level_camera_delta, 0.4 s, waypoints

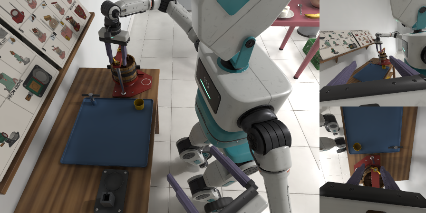R -226 660 830, -7 100 0, -97 -6 24, 60. L 74 502 216, -55 7 83, 84 3 55, 128. Base. Camera 918, -2 78 63, 100 2 0

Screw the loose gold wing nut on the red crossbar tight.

R510502525501484494500 L500500501500500500500 B500500500
